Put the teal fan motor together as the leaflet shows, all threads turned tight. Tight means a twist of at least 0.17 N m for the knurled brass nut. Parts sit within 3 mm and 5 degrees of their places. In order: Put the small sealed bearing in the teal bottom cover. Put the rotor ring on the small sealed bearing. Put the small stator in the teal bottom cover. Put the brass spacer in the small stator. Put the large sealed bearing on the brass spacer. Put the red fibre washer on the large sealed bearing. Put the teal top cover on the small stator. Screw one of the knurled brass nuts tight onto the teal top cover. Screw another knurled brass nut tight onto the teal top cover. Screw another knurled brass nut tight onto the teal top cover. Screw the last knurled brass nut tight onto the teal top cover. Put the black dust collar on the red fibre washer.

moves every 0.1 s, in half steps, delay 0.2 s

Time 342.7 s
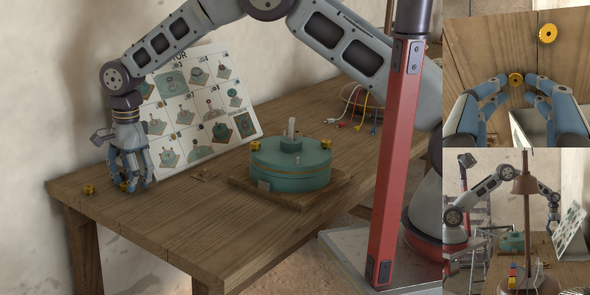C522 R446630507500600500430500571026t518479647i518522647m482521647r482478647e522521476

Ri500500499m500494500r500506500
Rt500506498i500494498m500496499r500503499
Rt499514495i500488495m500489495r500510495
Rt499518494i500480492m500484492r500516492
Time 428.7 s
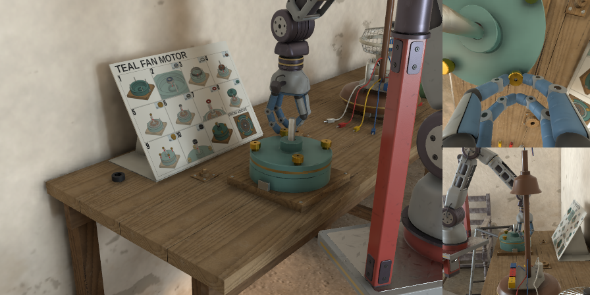C522 R540609538500600500420500560016t518484646i518516646m482505642r482495642e579484479

R502498483500618500500
R498498482499618501500
R494498483500618503500
R490498485501616501500
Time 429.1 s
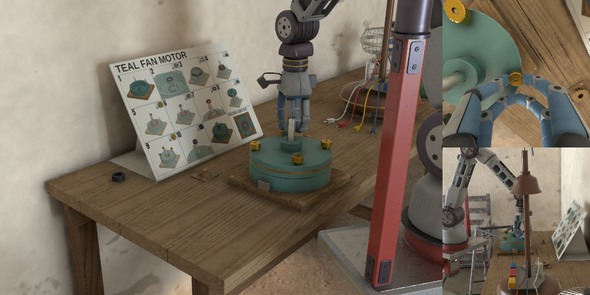C522 R542609534501600500503500600016t518484646i518516646m482505642r482495642e580482476

R487498485501612501500
R487498490501596501500
R489498495500576503500
R489498498500564503500
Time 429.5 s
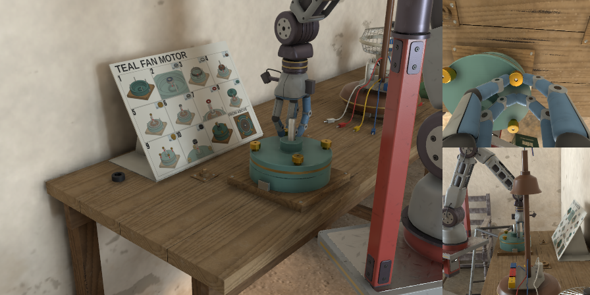C522 R541609531500600500568500573016t518484646i518516646m482505642r482495642e580482475

R489498498500562500500
R487498499500564500500
R487498499501562501500
R489498500501548501500
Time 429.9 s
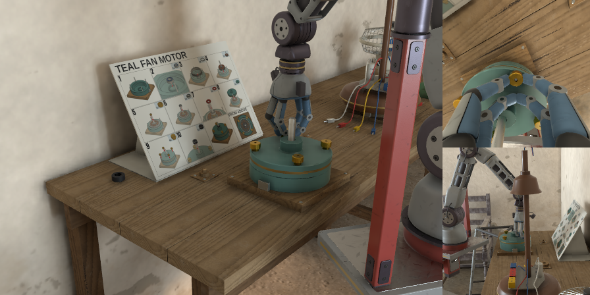C522 R539609530501600499594500534016t517484646i518517646m482505642r482495642e580482474

R501500501500490500500
Ri499455470
hold
hold
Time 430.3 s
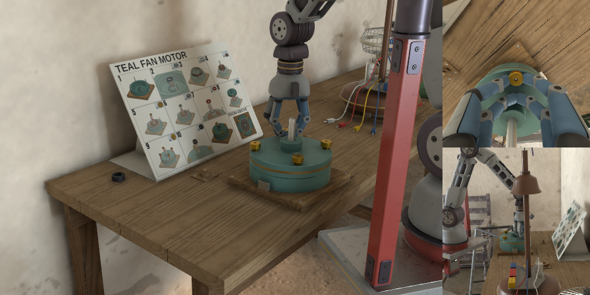C522 R539609529500600500598500521016t517484646i518517647m482505642r482495642e579482474

Ri499455470
Rt502525487i499464480m500475484r500525484
Rt501509497i500486496m500491496r500509496
R499498501t500499500i500500501m500500501r500500501
Ri500501500m500501500r500499500
R500496500
R500484500t500500499i500500499m500500499r500500499
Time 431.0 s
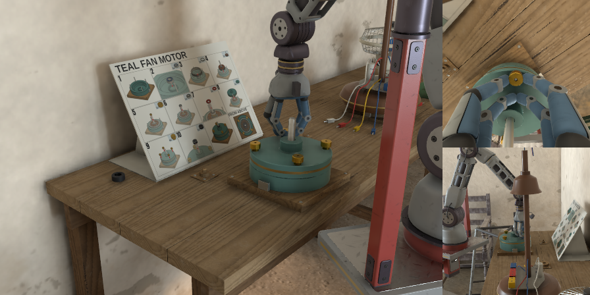C522 R538609530500600500598500522021t517482647i518519648m482507644r482493644e580482474

R497468500t500498499i500502499m500502499r500498499
R479458494t501494500i500505499m500510501r500490501
R454458484t501490501i500508500m500516503r500484503
R421470475t501490501i500509500m500518503r500482503
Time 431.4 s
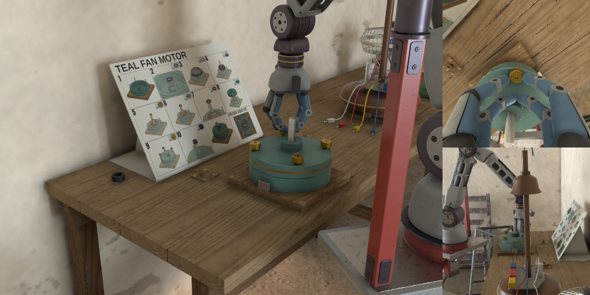C522 R538604529500600500598500522023t517481646i518520647m482508643r482492643e581481472

R396484468500498500500t501494500i500506500m500513502r500487502
R381498462t501498500m500508501r500492501
R377506461499498501500
R376512463500498503500
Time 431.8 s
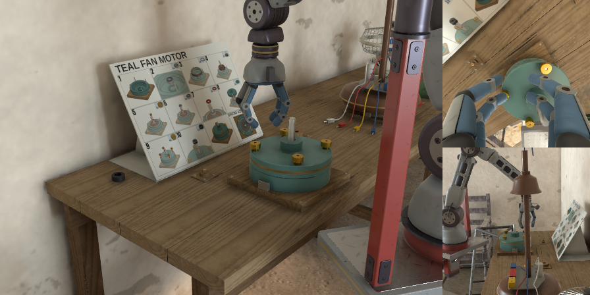C522 R520599523501600500597499523042t518470647i518529647m482526646r482474646e577481470

R377514461500496503500
R379516460m500501500r500499500
R379518463499498501500
R379518463500498500500
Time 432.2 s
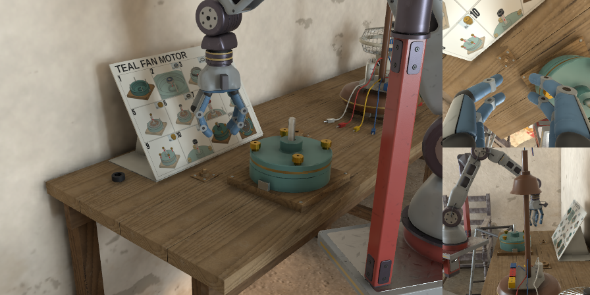C522 R494601515500600500597500525043t519470647i518529647m482529646r482471646e562487471

R379520463500496500500
R379522465
R379526468500498503500
R379528471500498503500
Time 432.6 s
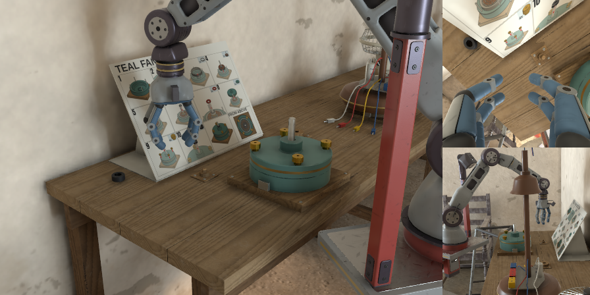C522 R468605506501600500596499527043t519470647i518529647m482529646r482471646e545496471

R380530475499496501500
R388534488
R404538503
R437538523
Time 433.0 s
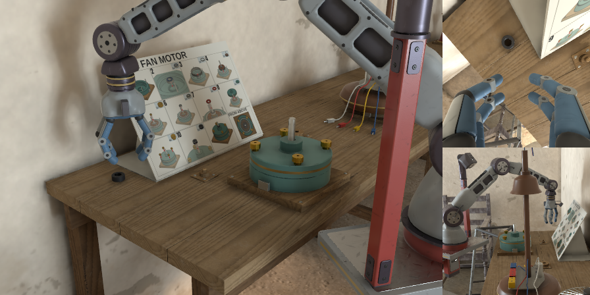C522 R443611500501600500596499529043t519470647i518529647m482529646r482471646e527512471

R473536540
R506528549
R523522549
R530514542
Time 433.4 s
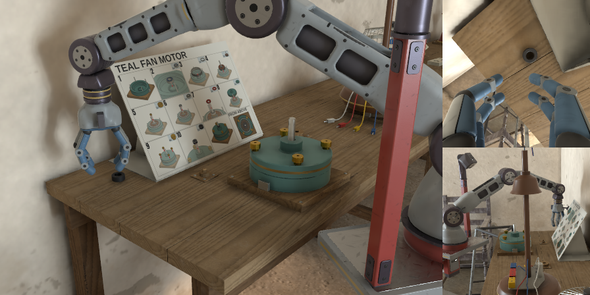C522 R432620507501600500596500529043t519470647i518529647m482529646r482471646e516529476

R525510532
R516504518
hold
hold
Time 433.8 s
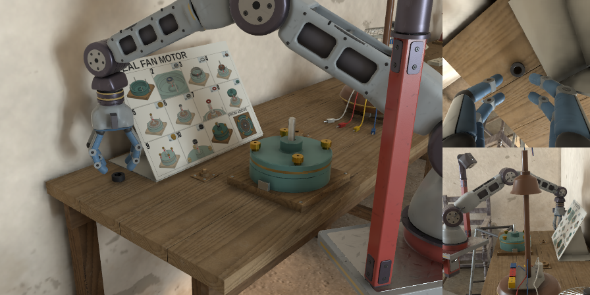C522 R437622514500600500596500529043t519470647i518529647m482529646r482471646e518527479

hold
R500508500
R500518500
R501532501
R501540501
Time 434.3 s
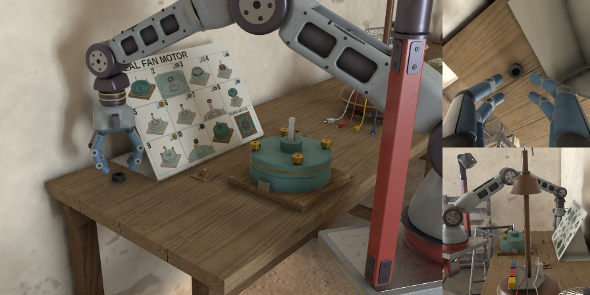C522 R437624514500600500596500529043t519470647i518529647m482529646r482471646e518528479

R500536500
R500524500
R500512500
hold
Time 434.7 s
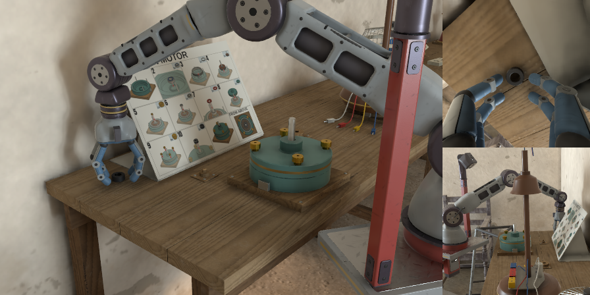C522 R437630514500600500596500529043t519470647i518529647m482529646r482471646e517530480

hold
R499500501t500502500i500498500m500499500r500501500
R496498502t500506500i500495500m500495500r500505500
Rt500509500i500491500m500492500r500508500
Rt500510500i500489500m500489500r500511500
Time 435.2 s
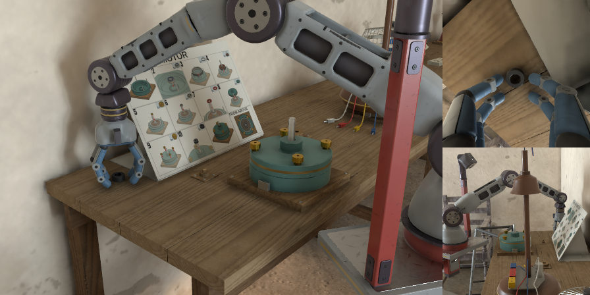C522 R437631515500600500596500529041t519471647i518529647m482529646r482471646e517531480

Rt500511500i500488500m500489500r500511500
Rt500500499i500500499m500489500r500511500
Rt500506497i500491496m500496498r500504498
Rt500511495i500483493m500492495r500508495
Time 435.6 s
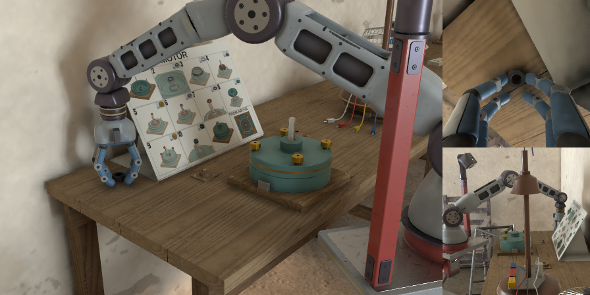C522 R437631515500600500596500529026t519480648i518522648m482517647r482483647e517531480

Rt500516495i500478492m500488493r500512493
Rt500515495
R500498500t500516494i500478492
R497486494
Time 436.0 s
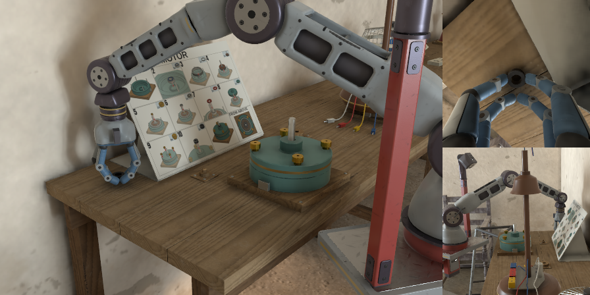C522 R437631515500600500596500529025t519480647i518521646m482507641r482493641e517531480

R490470488
R485456481
R486448474500498500500
R495434468500496500500
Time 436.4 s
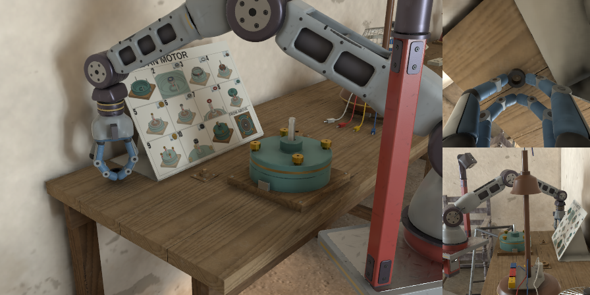C522 R436627513500600500596500529025t519480647i518522646m482506641r482494641e517530479

R507422466500494500500
R537414466500490500500
R570414470500486500500
R597424479500484500500
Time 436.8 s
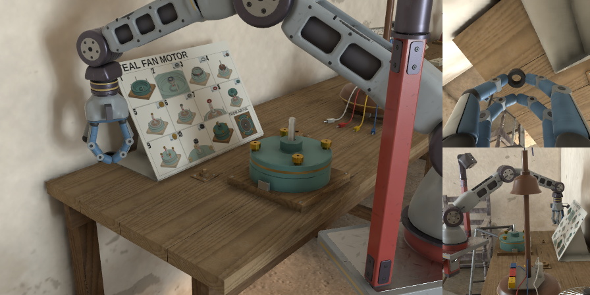C522 R436612506500600500595500532025t519480647i518521646m482506641r482494641e519523475

R613440488500482500500
R622454496500480497500
R625462502500478497500
R628472508499478499500
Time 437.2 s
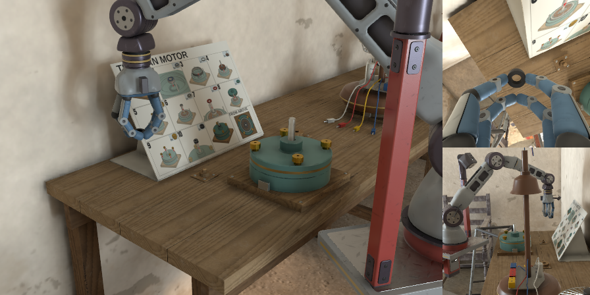C522 R457597503499600500590501544025t519480647i518522646m482506641r482494641e536502470

R629476509500478500500
R630480510500478497500
R630482510500476497500
R629484512500478497500
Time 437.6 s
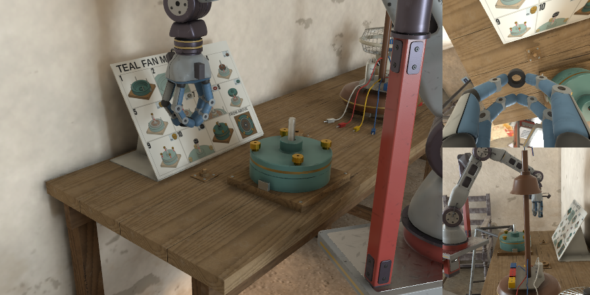C522 R484592504499600500582501558025t519480647i518522646m482506641r482494641e557488466

R629484512501480499500
R629484512501480499500
R629484512499482499500
R625488510499484499500
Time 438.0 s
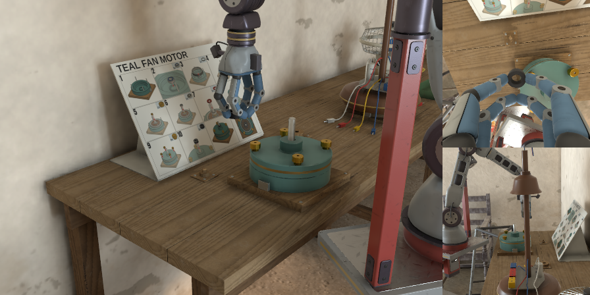C522 R512588507499600500571500570025t519480647i518522646m482506641r482494641e577479460

R616492511501488499500
R587498507501492499500
R555504505500496497500
R526504502
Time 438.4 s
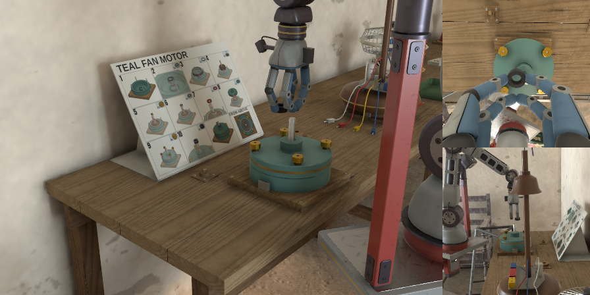C522 R539586510499600500563501578025t519480647i518521646m482506641r482494641e595475451

hold
R499500501
hold
hold
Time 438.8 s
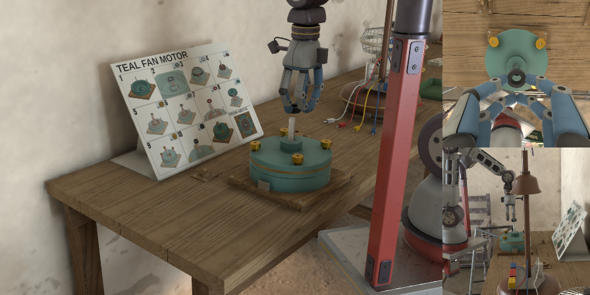C522 R542587510500600500563500578025t519480647i518521646m482506641r482494641e596475450

hold
R499508499
R499516499
R499522499
R499526499
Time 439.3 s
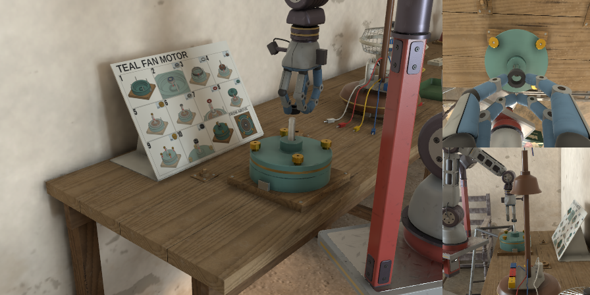C522 R542588510500600500563500578025t519480647i518521646m482506641r482494641e596475450

R500534500
R500538500
R500544500
R500548500
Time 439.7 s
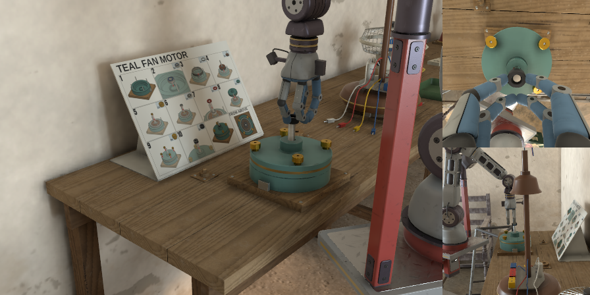C522 R542594510500600500563500578025t519480646i518522646m482506641r482494641e593475453

R500538500
R500524497
R500510497
R500504500
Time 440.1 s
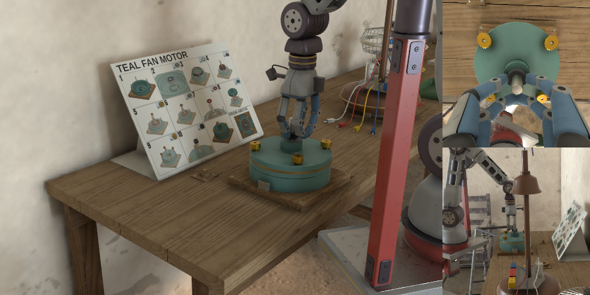C522 R542603510500600500563500578025t519481646i518522646m482506641r482494641e589477458

hold
hold
Rt500511496i500483495m500496499r500503499
R500502500t500504499i500494499m500499500r500501500
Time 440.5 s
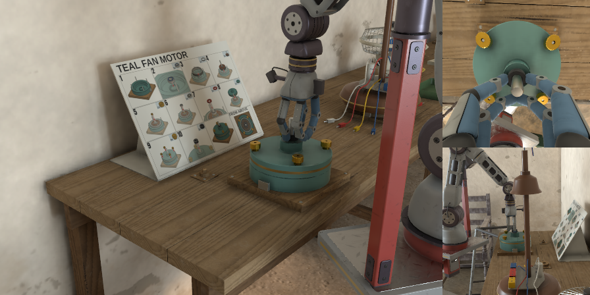C522 R542603510500600500563500578025t519481646i518522647m482506641r482494641e589477458

Rt500499500i500500499m500501500r500499500
R500498500i500500499
R500478500t500499500i500500499m500501500r500499500
R500454500t500499500i500501500m500501500r500499500
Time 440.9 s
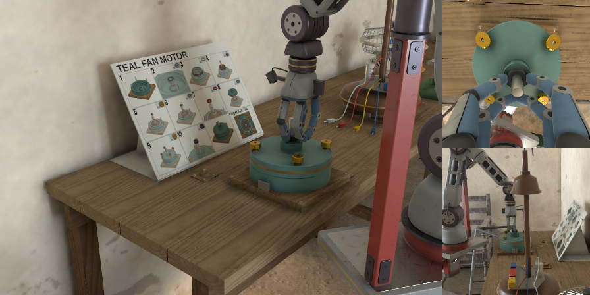C522 R542604510500600500563500578028t519479647i518524647m482507642r482493642e588477459

R503418497t500497500i500502500m500503500r500497500
R505388491t500494500i500506500m500511502r500489502
R518376478t500491500i500509500m500518504r500482504
R529384467t500489500i500511500m500521504r500479504
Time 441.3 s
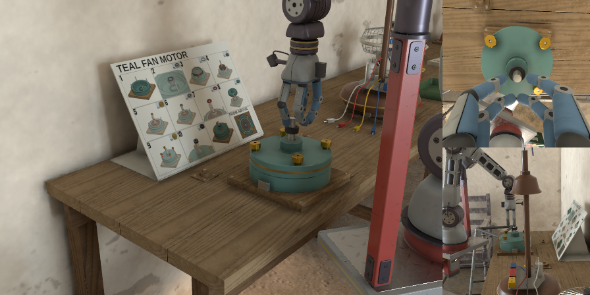C522 R542591509500600500563500578032t519477647i518525647m482509642r482491642e593475453

R530414468t500489500i500511500m500519503r500481503
R523448475t500489500i500511500m500517501r500484501
R512478487t500489500i500511500m500515501r500486501
R503492494t500489500i500512500m500513500r500486500
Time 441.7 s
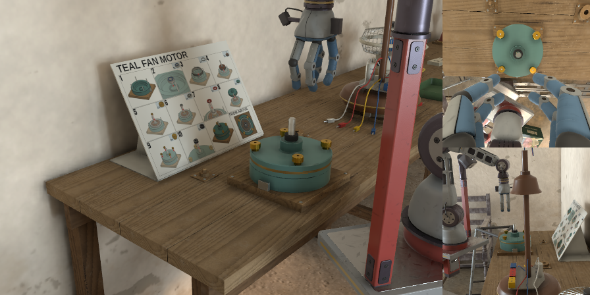C522 R548569503500600500563500578061t519462647i518539647m482534647r482466646e608475437

Rt500489500i500512500m500512500r500487500
Rt500492500i500509500m500510500r500490500
Ri500504500
Rr500497500
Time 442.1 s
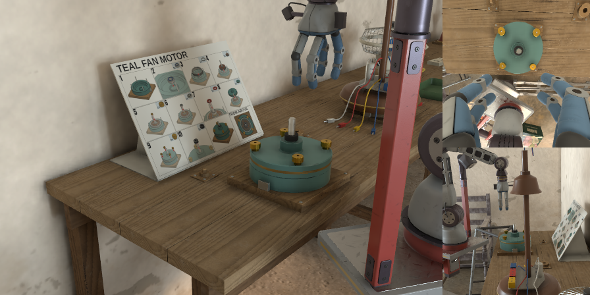C522 R549568502500600500563500578085t519450647i518552647m482548647r482451647e609475436

Ri500499500
hold
hold
hold
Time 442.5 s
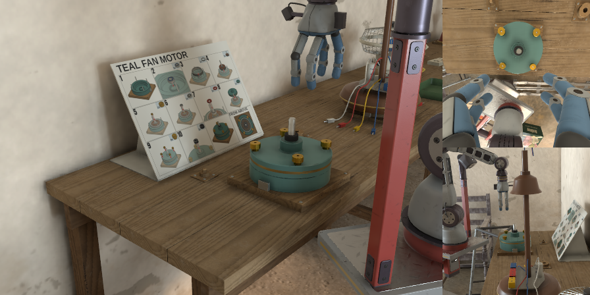C522 R549568502500600500563500578090t519447647i518553647m482553647r482448647e609475436

hold
hold
hold
hold
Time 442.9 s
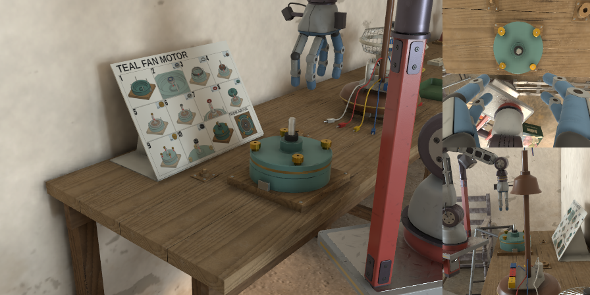C522 R549568502500600500563500578090t519447647i518553647m482553647r482447647e609475436

done
